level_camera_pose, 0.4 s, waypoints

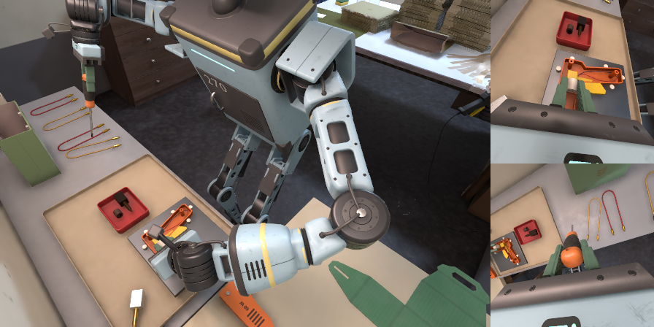R -462 443 755, -19 94 -29, -61 12 78, 32. L -200 654 352, -56 62 55, 70 -1 72, 19. Base. Camera 712, 1 71 70, 100 -1 0
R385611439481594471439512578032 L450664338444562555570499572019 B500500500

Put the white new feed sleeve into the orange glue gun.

R384611439481594471439512578001 L449666339444563554570500572014
